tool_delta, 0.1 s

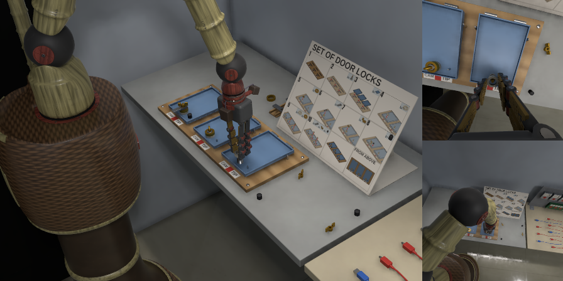R -27 1065 1348, 0 100 0, 72 0 -69, 27. Base. Camera 1959, -6 61 79, 99 10 0

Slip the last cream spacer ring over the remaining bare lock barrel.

R500501504500500500473
